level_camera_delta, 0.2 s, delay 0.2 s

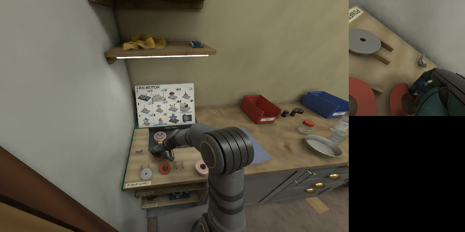R -85 616 403, 0 100 0, -95 0 31, 30, tips 13 10 91, 13 68 91, 5 37 60. Base. Camera 625, 0 62 79, 100 0 0

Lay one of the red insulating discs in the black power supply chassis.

R501489501500500500499t500500500i500500500m500500501 B500500500
